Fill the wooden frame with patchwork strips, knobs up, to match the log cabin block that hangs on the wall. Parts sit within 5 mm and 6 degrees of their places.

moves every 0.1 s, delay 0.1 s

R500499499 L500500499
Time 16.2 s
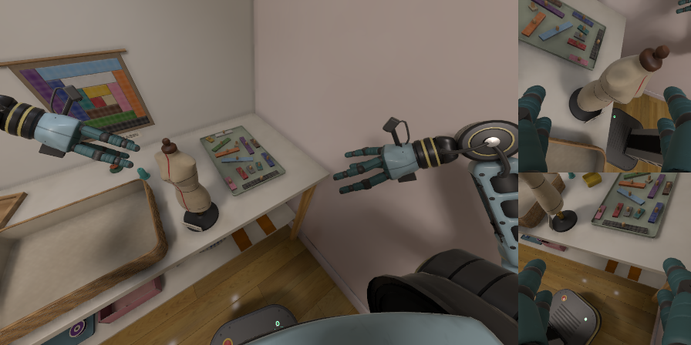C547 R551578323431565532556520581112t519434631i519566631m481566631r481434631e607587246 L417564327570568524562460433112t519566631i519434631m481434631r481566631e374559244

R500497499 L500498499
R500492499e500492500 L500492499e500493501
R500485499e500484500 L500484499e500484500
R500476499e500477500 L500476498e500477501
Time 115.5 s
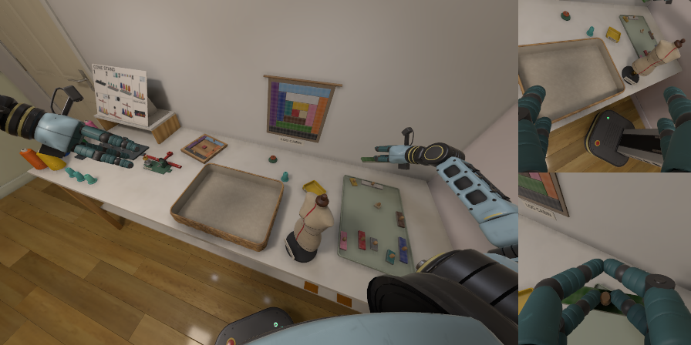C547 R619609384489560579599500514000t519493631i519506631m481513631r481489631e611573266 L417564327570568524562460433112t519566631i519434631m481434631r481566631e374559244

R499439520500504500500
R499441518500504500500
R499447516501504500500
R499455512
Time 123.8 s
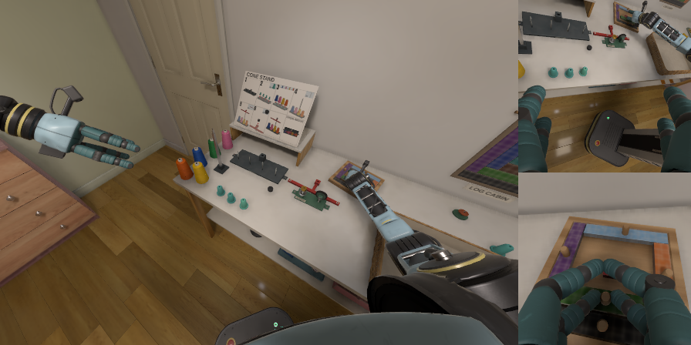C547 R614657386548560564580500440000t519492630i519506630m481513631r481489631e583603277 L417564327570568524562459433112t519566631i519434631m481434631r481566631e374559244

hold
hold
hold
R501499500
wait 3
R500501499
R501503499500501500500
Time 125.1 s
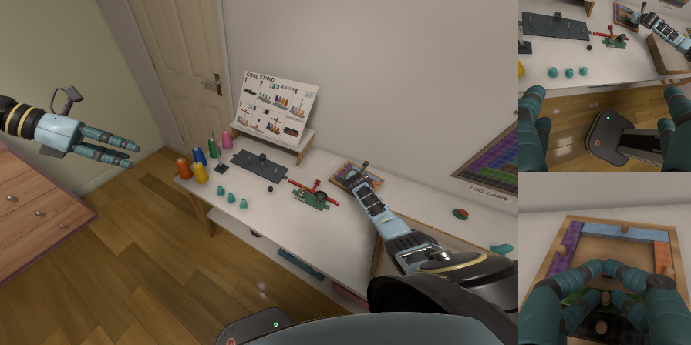C547 R615659387548560564580500440000t519492630i519506630m481513631r481489631e582603279 L417564327570568524562459433112t519566631i519434631m481434631r481566631e374559244

R499504497i500496499
R498504497e494504500
R498503497e493505500
R498502498e492505500
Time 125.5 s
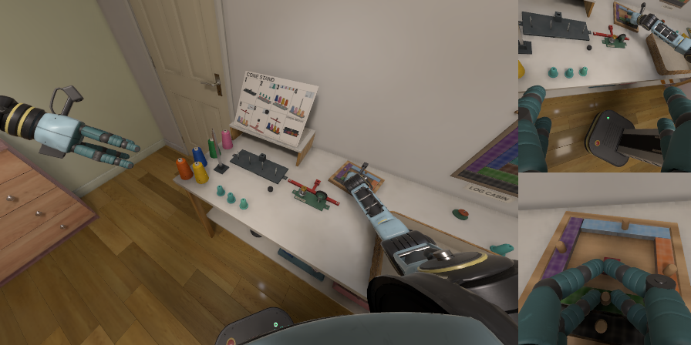C547 R615661386548560564580500440000t519492630i519506630m481513631r481489631e581604278 L417564327570568524562459433112t519566631i519434631m481434631r481566631e374559244

Re494503500
hold
hold
hold
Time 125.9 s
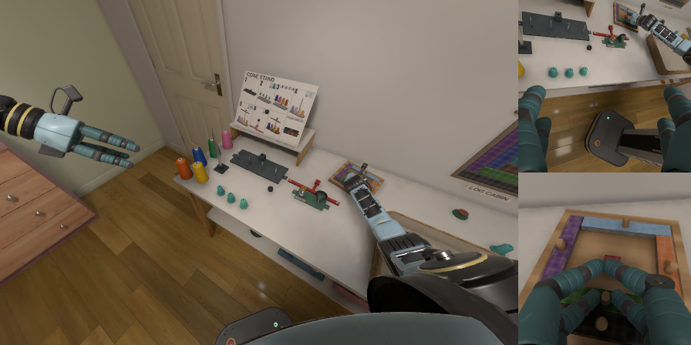C547 R614661386548560564580500440000t519492630i519506631m481513631r481489631e580605278 L417564327570568524562460433112t519566631i519434631m481434631r481566631e374559244

Ri500497498
Rt500498500i500501499m500498499r500502499
Rt500491501i500510501m500503500r500495500
Rt500487501i500515501m500506500r500491500
Rm500507500r500491500
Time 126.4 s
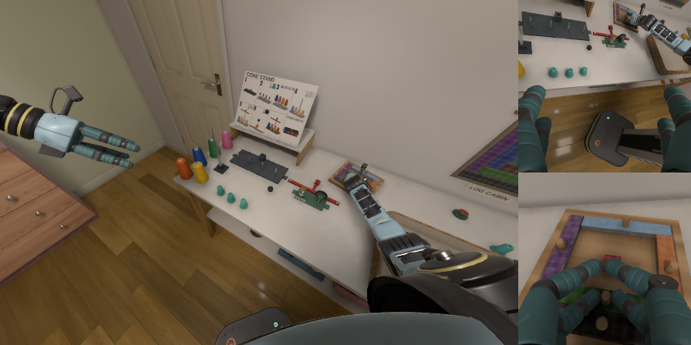C547 R614661386548560564580500440011t519485631i519512631m481516631r481485631e579605278 L417564327570568524562459433112t519566631i519434631m481434631r481566631e374559244

Rt500494500m500505500r500494500
hold
Ri500501500
hold
Rt500501500
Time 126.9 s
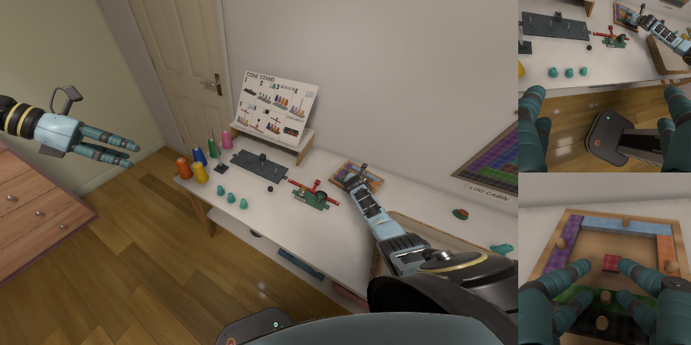C547 R614661386548560564580500440025t519479631i519520631m481520631r481480631e580605278 L417564327570568524562459433112t519566631i519434631m481434631r481566631e374559244

R500497499
R500491498
R500482498
R499469498500498500500
R498458498500496500500
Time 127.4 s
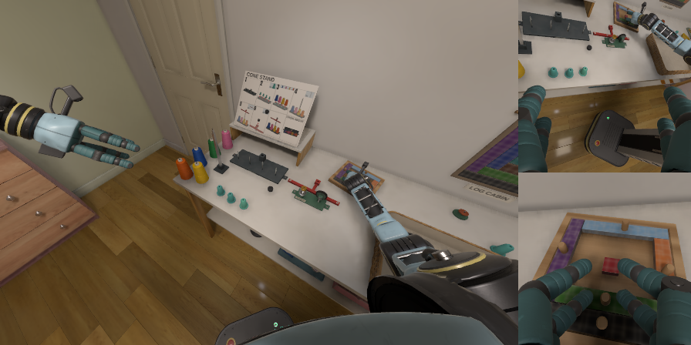C547 R614657386548560564580500440024t519480631i519520631m481520631r481480631e582605276 L417564327570568524562459433112t519566631i519434631m481434631r481566631e374559244

R496447496500494500500e526489485
R493440493500491500500
R490435489500489500500
R487434486500488500500
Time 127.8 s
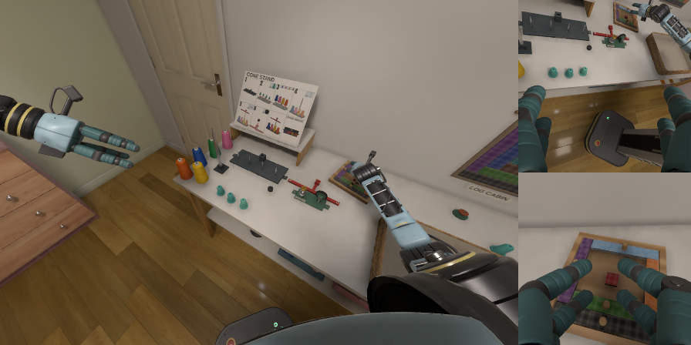C547 R612638384542560568585500447024t519480631i519520631m481520631r481480631e591601270 L417564327570568524562459433112t519566631i519434631m481434631r481566631e374559244

R485434481500487500500e530478480
R484435478500487500500e529477479
R484437473499487500500
R485439470499487500500
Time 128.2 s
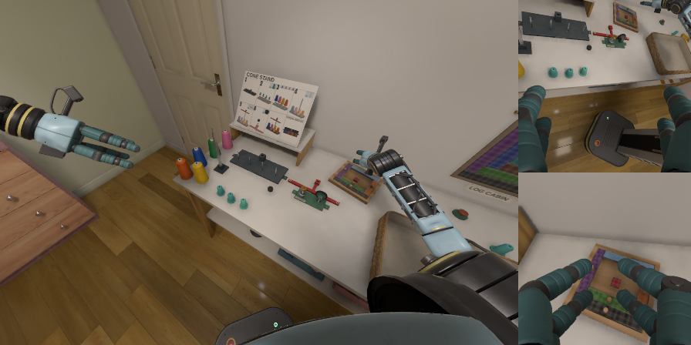C547 R607616378532560573592500461024t519480631i519520631m481520631r481480631e601594262 L417564327570568524562459433112t519566631i519434631m481434631r481566631e374559244

R486441466500487500500
R487443463500487500500
R489446460500488500500e507494476
R491450459500489500500
